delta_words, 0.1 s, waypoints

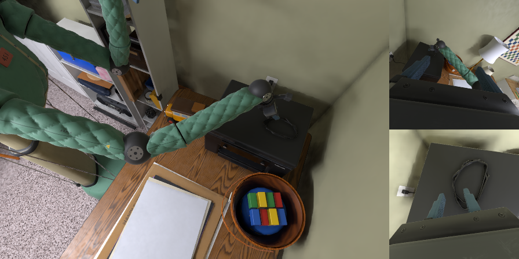R 337 768 504, 56 83 8, 1 8 -100, 45. L -161 340 683, 75 32 -58, -53 -25 -81, 110. Camera 1121, -4 88 48, 100 4 0

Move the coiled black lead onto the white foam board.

R right 14 down 25 away 4 tipaway 0 L right 2 down 1 away 2 tipaway 0
